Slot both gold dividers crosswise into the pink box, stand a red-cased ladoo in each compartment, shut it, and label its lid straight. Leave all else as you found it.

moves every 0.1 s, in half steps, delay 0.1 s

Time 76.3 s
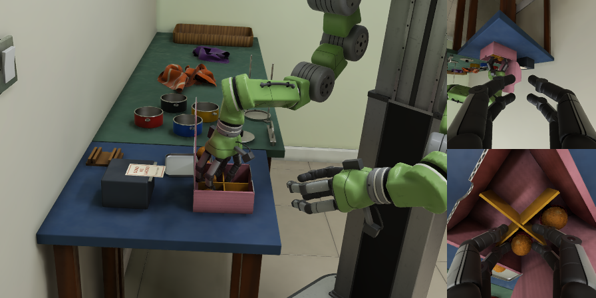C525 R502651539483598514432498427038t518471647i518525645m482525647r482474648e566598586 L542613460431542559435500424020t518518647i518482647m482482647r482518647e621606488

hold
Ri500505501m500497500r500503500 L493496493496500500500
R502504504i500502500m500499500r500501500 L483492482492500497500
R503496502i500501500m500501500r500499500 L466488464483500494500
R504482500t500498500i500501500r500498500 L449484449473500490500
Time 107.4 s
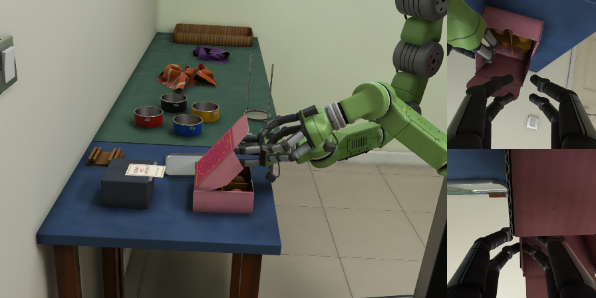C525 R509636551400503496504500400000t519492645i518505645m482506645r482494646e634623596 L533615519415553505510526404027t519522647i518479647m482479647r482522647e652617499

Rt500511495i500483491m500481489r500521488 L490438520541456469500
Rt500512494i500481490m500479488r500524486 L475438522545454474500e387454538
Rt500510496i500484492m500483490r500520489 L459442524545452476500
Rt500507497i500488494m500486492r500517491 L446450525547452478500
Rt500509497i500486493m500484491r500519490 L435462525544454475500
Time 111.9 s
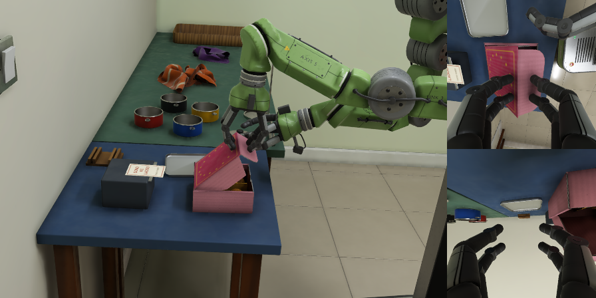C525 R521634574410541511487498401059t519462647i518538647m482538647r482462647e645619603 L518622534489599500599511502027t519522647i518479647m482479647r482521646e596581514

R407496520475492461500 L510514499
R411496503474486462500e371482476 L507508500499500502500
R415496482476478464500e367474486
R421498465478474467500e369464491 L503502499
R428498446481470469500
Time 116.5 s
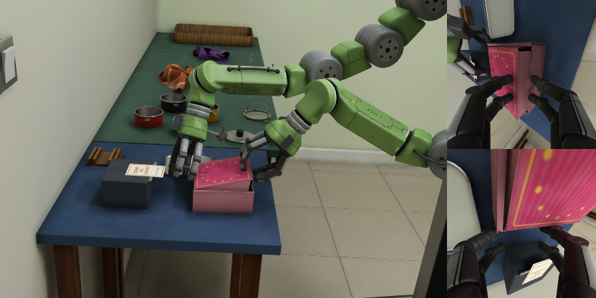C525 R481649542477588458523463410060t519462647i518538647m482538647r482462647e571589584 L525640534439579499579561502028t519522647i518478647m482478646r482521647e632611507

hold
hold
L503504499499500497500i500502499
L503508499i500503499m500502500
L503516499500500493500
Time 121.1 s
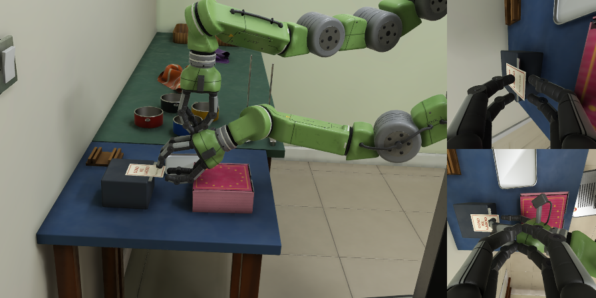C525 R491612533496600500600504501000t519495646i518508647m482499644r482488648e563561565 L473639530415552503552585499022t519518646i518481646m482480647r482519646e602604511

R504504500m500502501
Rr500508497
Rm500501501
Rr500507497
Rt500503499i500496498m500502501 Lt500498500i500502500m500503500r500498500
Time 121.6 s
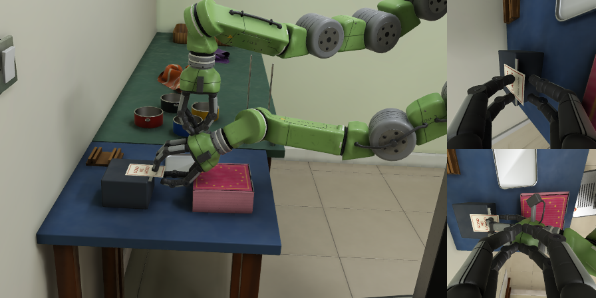C525 R491613533497600500600503502000t519495646i518508647m482501644r482489648e563562565 L470641530415552502552585499022t519519646i518481646m482480647r482519646e599603511

Lt500496500i500505500m500505500r500496500
Rt500502498 Lt500496500m500505500
Lt500496500i500505500m500506500r500496500
Rr500506497 Lt500496500i500505500m500506500r500496500
Rm500502501 Lt500496500i500505500m500506500r500496500
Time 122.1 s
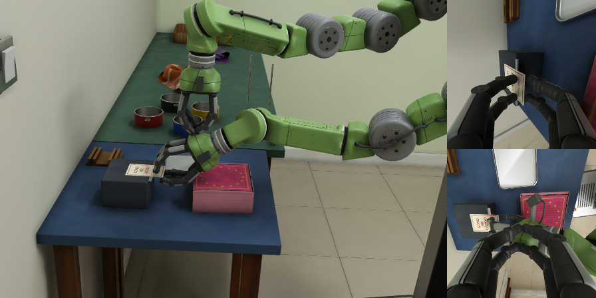C525 R490613533497600500600503502000t519495646i518507646m482501644r482490647e563561565 L470641530415552502552585499012t519514646i518486646m482486647r482515646e599603511

Lt500496500i500505500m500506499r500496500
Lt500496500i500505500m500506499r500496500
Lt500496500i500505500m500505500r500496500
Rm500503501 Lt500496500i500505500m500500501r500496500
Rr500505498 Lt500495500i500500499m500499500r500495500
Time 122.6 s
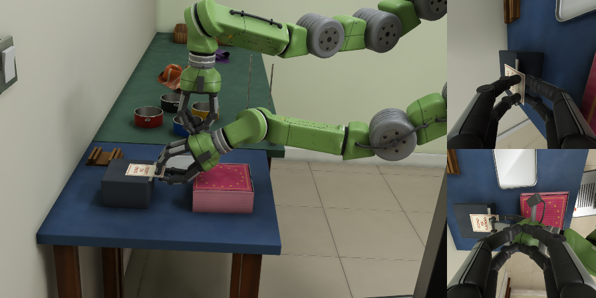C525 R491613533497600500600503502000t519494646i518507646m482502643r482490647e563561565 L471641530415552502552585499002t519510647i518492647m482492647r482510647e600603511

Lt500500499i500500499m500500499r500495500
Lt500498499i500506498m500506498r500497499
Lt500497498i500510497m500510497r500496498
Lm500509497
Li500507497m500507497
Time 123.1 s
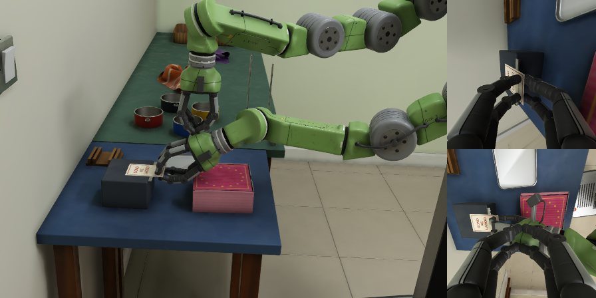C525 R491613533497600500600503502000t519494646i518507646m482502643r482490647e563561565 L471641530415552502552586499000t519509647i518493647m482493647r482508647e600603511

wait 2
Lm500506498
Li500506498
hold
Rr500504498
hold
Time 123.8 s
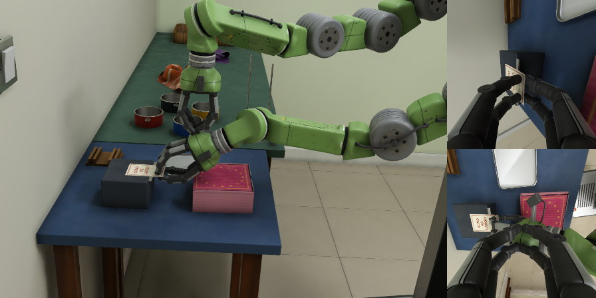C525 R491613533497600500600503502000t519494646i518507646m482502643r482490647e563561565 L470641530414552502552586499000t519508647i518493647m482493647r482508647e600603511

hold
Rm500503501 L503498499499502494500
L504492500
L507482500499500494500
Ri500497498m500503502 L509468501
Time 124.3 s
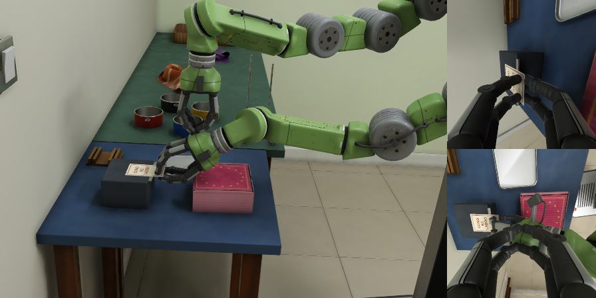C525 R490613533497600499600503502000t519494646i518507646m482502642r482490647e563561565 L470640530415552503552585498000t519508646i518493647m482493647r482508647e600603511

L509448501
L511426502
Ri500497499 L525414506
Rm500507506 L544416509
Rt500498501i500499501m500513506r500499500 L570424513500498496500
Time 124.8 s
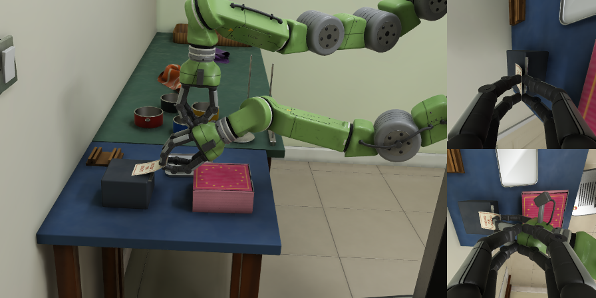C525 R490608532496600498600504502000t519495646i518508646m482502640r482490647e563559565 L474633530415552502552585498000t519507646i518494647m482494647r482507646e603604511

R511544509506500499500i500501502m500512506r500499501 L589446513503496492500
Rm500511505 L598476517503494488500
R508516495i500499500r500500501 L603500517499494487500
Rt499500500i500496499m500499500r500502500 L605512516
Rt500501500i500491498m500495499r500504500 L602514519497496493500
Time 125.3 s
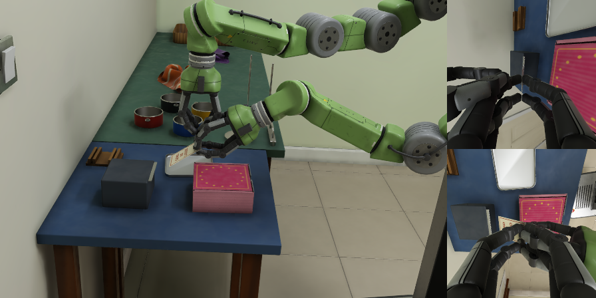C525 R491613535498600500600502503006t519493646i518515649m482518648r482490647e563562565 L495623531415552501552585501000t519507646i518494647m482494647r482507646e620610509

Rt500498500i500494499m500495499 L580514512
Rm500496500r500503500 L551516506
Rt500499500m500496500 L527514503
Rt500499500m500496500
Rm500495500r500501500 L503506499498498499500
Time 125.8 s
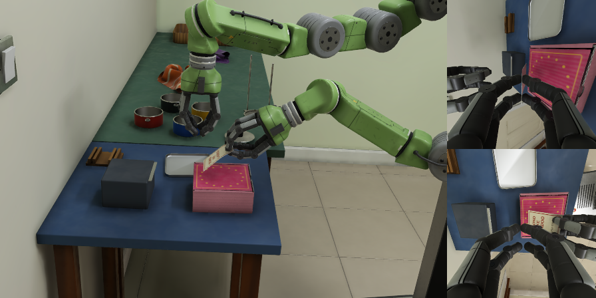C525 R491613533497600500600503502000t519491647i518506647m482511647r482494647e563561565 L512625534416554499554584501000t519507646i518494647m482494647r482507646e633613506

Rm500495500
Rt500501500i500498499m500499499r500502499
Rt500504498i500493497m500495497r500507497
hold
Rt500504499 L503502499
hold
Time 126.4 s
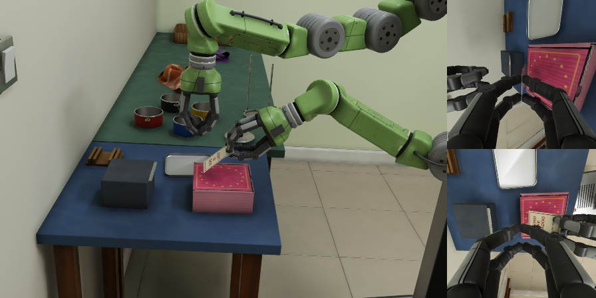C525 R491613533497600500600503502000t519492646i518504646m482508646r482495647e563562565 L512626534416554498554584501000t519507646i518494647m482494647r482507646e633613506

hold
L502500501
hold
Ri500495498
R504504500t500503498m500496498 L503500502
R508516503 L503504502
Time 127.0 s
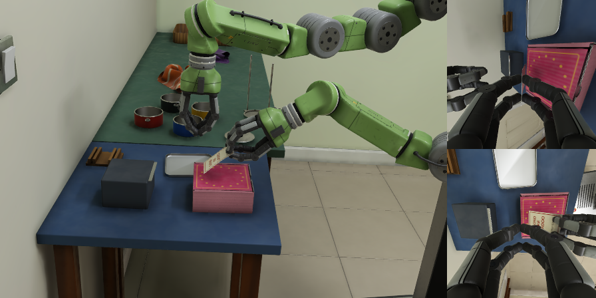C525 R491613533497600500600503502000t519492647i518504647m482508646r482495647e563562565 L512626534416554498554584501000t519507646i518494647m482494647r482507646e634613506

R513540501 L503514502
R520564503r500505498 L502528501500502500500
R525582501t500502499 L504534500
R527588503 L507532500
R527580503500500500500 L512528500
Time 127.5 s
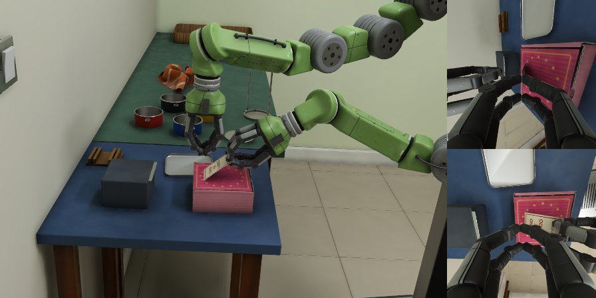C525 R495628534497600500600503502000t519491646i518504647m482508646r482496647e566571566 L513632534416554499554584500000t519507646i518494647m482494647r482507646e635614506

R522564502i500496498 L512524500
R518546502r500504498 L511520502
R511532502501500498500 L508514503
R506520501m500496498 L506508501
R502512501498500499500
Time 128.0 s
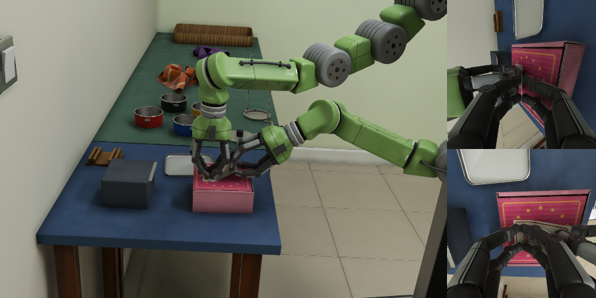C525 R498642534498600501600502502000t519491646i518504646m482508646r482496646e570580567 L515638534416554499554584500000t519507646i518494647m482494647r482507646e637615505

hold
R503510502 L500498500
hold
Rt500503499i500495498r500504498
hold
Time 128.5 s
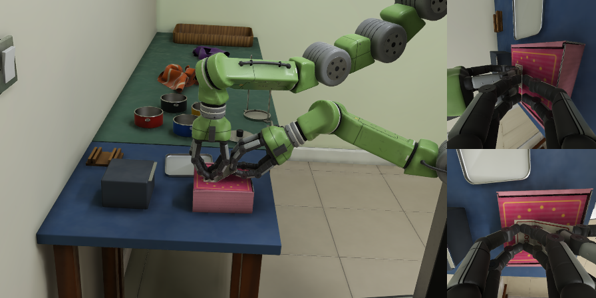C525 R498642534498600500600502502000t519492646i518504646m482509646r482496646e570580566 L515638534416554499554584500000t519507646i518494647m482494647r482507646e637615505

hold
Rm500494498r500505498
Rm500494499 L500498500
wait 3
Lt500499500i500503499m500503499r500498499
Lt500499500i500501500m500501500r500499500
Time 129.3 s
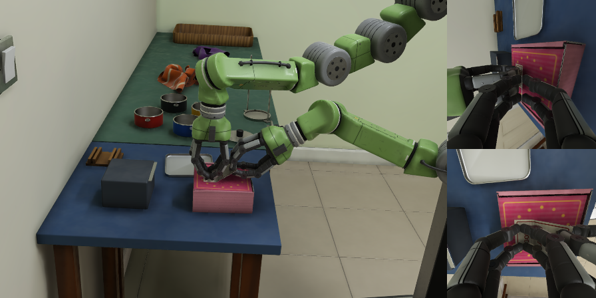C525 R498642534498600500600502502000t519492646i518504646m482508646r482496646e570580567 L515638534416554499554584500000t519507646i518494647m482494647r482507646e637615505

Lt500501500i500499500m500499500r500501500
Lt500502500i500498500m500498500r500502500
Lt500503500i500497500m500497500r500503500
Lt500504500i500497500m500497500r500504500
Lt500508500i500492500m500492500r500507500
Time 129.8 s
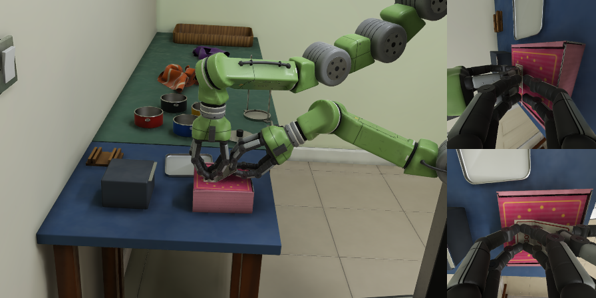C525 R498642534498600500600502502000t519492646i518504646m482508646r482496646e570580567 L515638534416554499554584500000t519508646i518492647m482493647r482509646e637615505

Lt500508500i500494499r500508500
Lt500507500r500507500
Rr500505498 Lm500494500
Li500502500m500499500r500500499
L502496501t500496499i500506498m500503499r500493498
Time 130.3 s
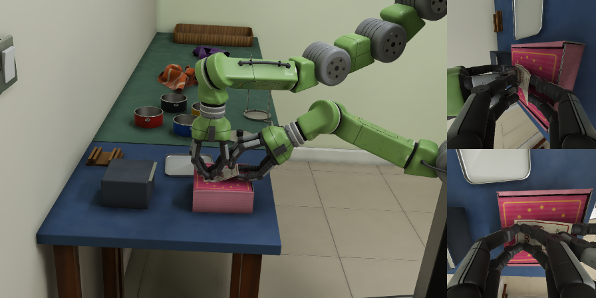C525 R498642534498600500600502502000t519492646i518504646m482508646r482496646e569579567 L515638534416554499554584500018t519519646i518485646m482488646r482518647e637615505

Lt500495499
L504498500m500502500
Lm500502500
L504496500t500498500i500501500m500502500
L504496500
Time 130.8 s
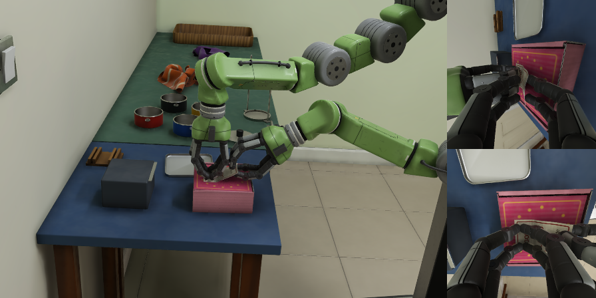C525 R498642534498600500600502502000t519492646i518504646m482508646r482496646e570580567 L515638534416554499554584500008t519515646i518491645m482491645r482514646e637615505

hold
Lr500498500
Li500499501m500500501
Lm500499501r500499500
L504500500t500501501i500494502m500492502r500503501
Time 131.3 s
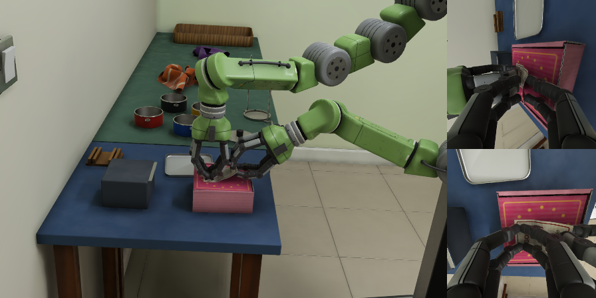C525 R498642534498600500600502502000t519492646i518504646m482508646r482496646e570580567 L515637534416554499554584500007t519514646i518491645m482493645r482512646e638615505

L506498501m500493501r500503501
L509498501
L513498501
L522498502i500499500
L532498501
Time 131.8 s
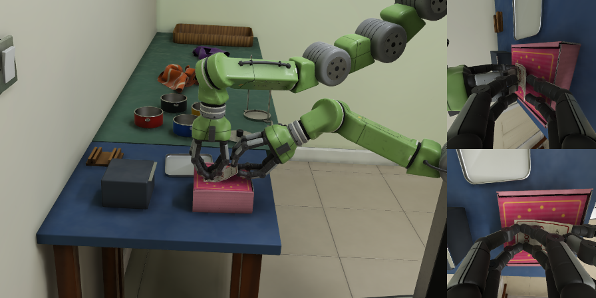C525 R498642534498600500600502502000t519492646i518504646m482508646r482496646e570580567 L517637534416554499554584500014t519515647i518486647m482486647r482515647e639615504

Re500500500 L531498500e522510490
L523498500
L513498501
Re498508499 Le504498498
hold
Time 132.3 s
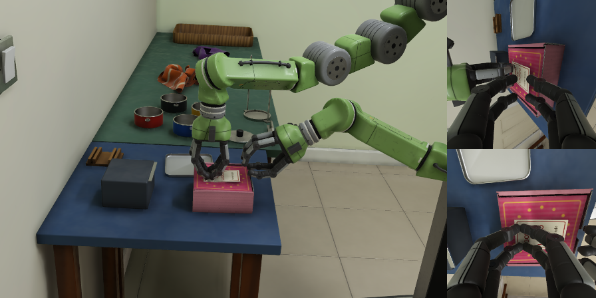C525 R498642534498600500600502502000t519492646i518504646m482508646r482496646e570579567 L524636535416554499554584500014t519515647i518485647m482485647r482515647e644617502

hold
hold
R503504502 L507500493
R506498501 L516498482
R516490505502500501500 L529494469
